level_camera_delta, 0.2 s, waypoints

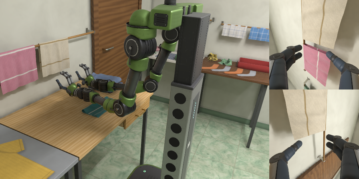R -383 616 1698, -69 -61 40, 52 -80 -30, 65, tips 0 -42 146, 12 40 147, -12 41 147. L -475 615 1518, -72 -61 33, -55 79 25, 65, tips 0 42 145, 12 -41 147, -12 -41 146. Base. Camera 1631, 2 41 91, 100 -5 0

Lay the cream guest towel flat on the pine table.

R487505509t500500500i500500500m500500500 L488503513500501500501t500500500i500500500m500500500 B500500500
